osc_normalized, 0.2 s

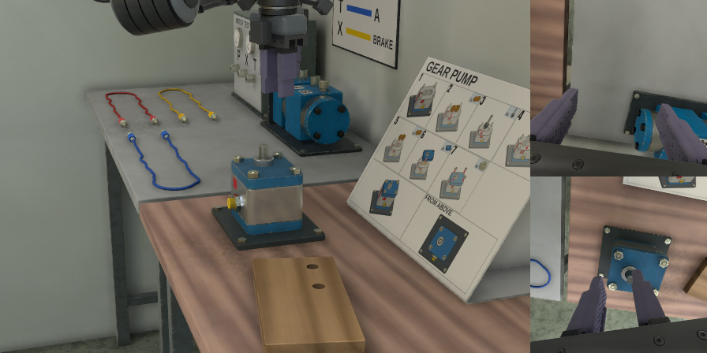R 375 5 230, 1 0 -100, 35 -94 0, 33. L 479 282 215, 0 0 -100, 0 100 0, 94. Base. Camera -37 -1259 500, 28 91 -31, 96 -29 0

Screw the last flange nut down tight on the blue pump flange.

[0.000, 0.001, 0.051, 0.000, 0.000, 0.000, -0.27, 0.000, 0.000, 0.000, 0.000, 0.000, 0.000, -1.00, 0.000, 0.000, 0.000]
